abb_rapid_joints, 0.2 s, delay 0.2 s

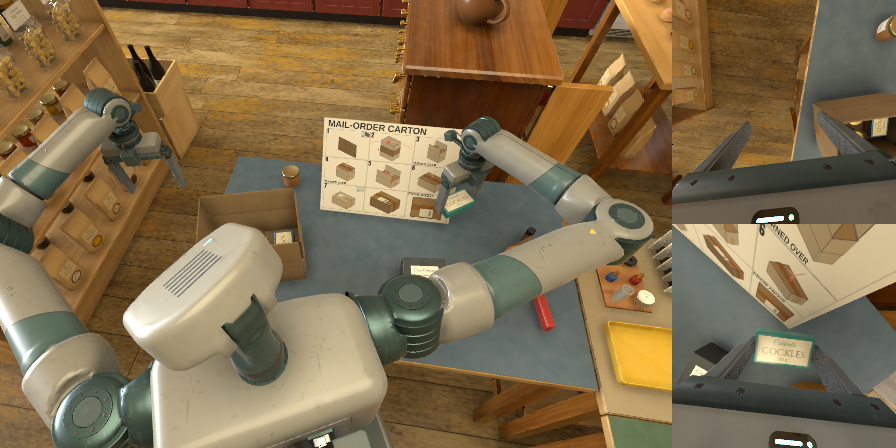R joints 73 91 -76 110 88 -87 13, 431 -592 139, 0 -1 -100, 11 -99 1, 99. L joints 92 32 -80 83 90 -101 -141, 685 203 238, 0 0 -100, -20 -98 0, 122. Torso joints 750. Base. Camera -113 -59 1029, 54 -17 -82, -32 -95 -2
T_ROB_R: MoveAbsJ [73.5,90.6,-76.2,110.1,88.3,-87.3,12.9], vmax, fine, tool0;
T_ROB_R: g_MoveTo 99.3;
T_ROB_L: MoveAbsJ [92.1,32.4,-80.4,83.4,90.5,-100.7,-140.6], vmax, fine, tool0;
T_ROB_L: g_MoveTo 122.3;
Set_torso [750.5];
Set_base [0.0,0.0,0.0];

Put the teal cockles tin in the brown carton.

T_ROB_R: MoveAbsJ [75.9,82.0,-71.1,122.6,90.8,-95.4,16.7], vmax, fine, tool0;
T_ROB_R: g_MoveTo 86.3;
T_ROB_L: MoveAbsJ [92.1,32.4,-80.4,83.4,90.5,-100.7,-140.5], vmax, fine, tool0;
